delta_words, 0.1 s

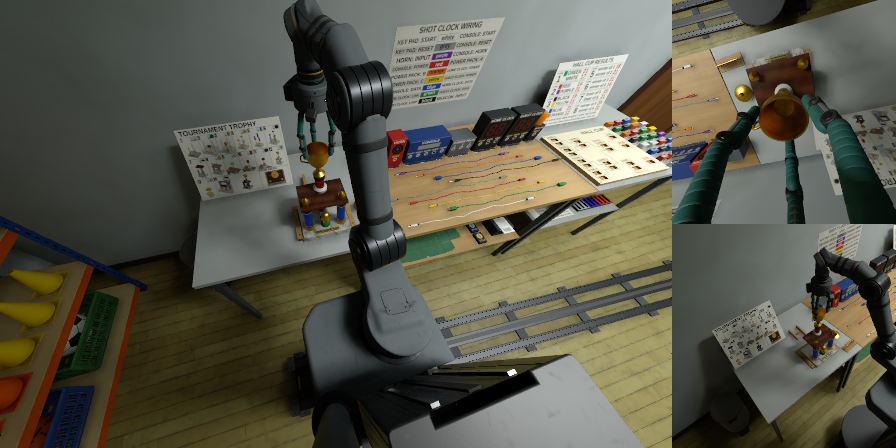R -60 449 583, 0 100 0, -72 0 -69, 74. Base. Head -17 56. Camera 1564, 0 83 56, 100 0 0

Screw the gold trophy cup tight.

R cw 2 close 4 B500500500
